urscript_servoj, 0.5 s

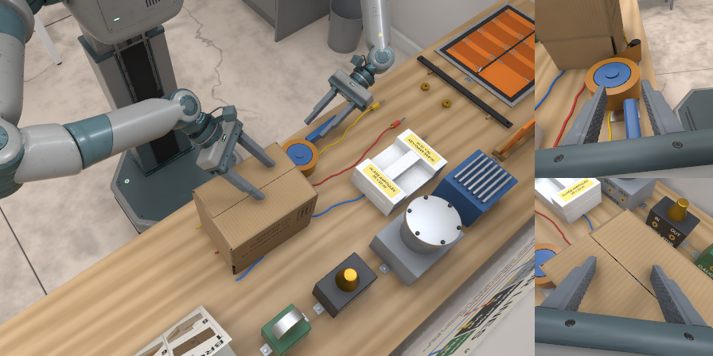R joints 94 27 -115 124 -148 55 85, 598 10 205, 56 41 -72, 59 -80 0, 80. L joints 51 67 -86 93 -27 49 -110, 500 275 87, 6 -90 -44, -100 -6 0, 50. Torso joints 792. Base. Camera 981 -294 1053, -39 32 -87, 61 79 2
servoj([1.6452, 0.4763, -2.0141, 2.1699, -2.5863, 0.9680, 1.4882]) # right
rq_move(96) # right
servoj([0.8816, 1.1738, -1.4984, 1.6219, -0.4759, 0.8541, -1.9164]) # left
rq_move(155) # left
set_torso([0.792])
set_base([0.000, 0.000, 0.0000])

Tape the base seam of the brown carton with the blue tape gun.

servoj([1.6411, 0.4665, -2.0184, 2.1608, -2.5792, 0.9742, 1.4895]) # right
servoj([0.8403, 1.1688, -1.4844, 1.5848, -0.4450, 0.8770, -1.9759]) # left
set_base([0.000, 0.000, 0.0003])
